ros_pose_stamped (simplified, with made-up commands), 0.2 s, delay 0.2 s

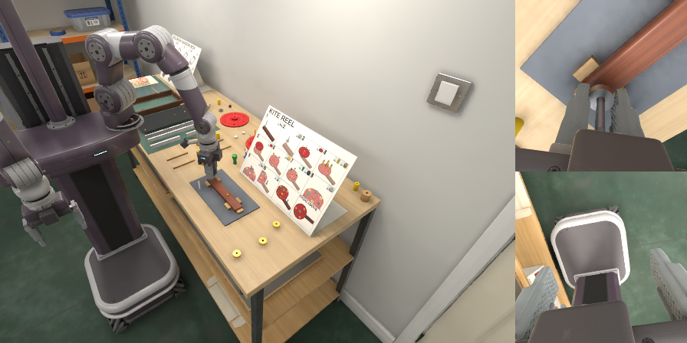R 334 -104 105, 0 0 -100, 0 -100 0, 94. L 301 396 57, 0 0 -100, 60 -80 0, 24. Base. Camera 1078 43 755, -62 46 -64, 59 81 0
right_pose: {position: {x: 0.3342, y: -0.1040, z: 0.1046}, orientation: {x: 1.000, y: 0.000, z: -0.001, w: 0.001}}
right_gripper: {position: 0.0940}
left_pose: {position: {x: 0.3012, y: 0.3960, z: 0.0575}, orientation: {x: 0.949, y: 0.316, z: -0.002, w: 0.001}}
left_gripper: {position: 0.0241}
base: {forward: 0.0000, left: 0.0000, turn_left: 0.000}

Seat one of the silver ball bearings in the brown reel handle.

right_pose: {position: {x: 0.3342, y: -0.1042, z: 0.1046}, orientation: {x: 1.000, y: 0.000, z: 0.000, w: 0.000}}
left_pose: {position: {x: 0.3016, y: 0.3960, z: 0.0427}, orientation: {x: 0.949, y: 0.316, z: 0.001, w: 0.000}}
left_gripper: {position: 0.0001}
base: {forward: -0.0001, left: 0.0001, turn_left: 0.000}
